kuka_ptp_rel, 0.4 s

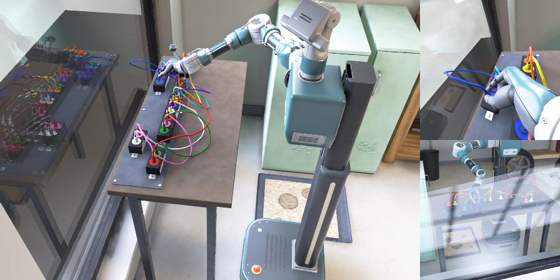R joints 84 63 -107 89 23 -55 164, 675 -420 88, 76 16 -63, 13 -99 -9, 0, tips 12 36 124, 16 57 125, 7 45 63, -10 43 55, -22 42 50. Torso joints 698. Base. Camera 196 1061 1120, 12 -72 -69, -99 -16 0

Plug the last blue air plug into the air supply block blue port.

PTP_REL {A1 0.88, A2 -0.17, A3 0.23, A4 -0.99, A5 4.60, A6 0.35, A7 -3.68}
GRIP(0.0)
SET_thumb({thumb_x -0.6, thumb_y 0.5, thumb_z 0.9})
SET_index({index_x -0.1, index_y -0.5, index_z 0.7})
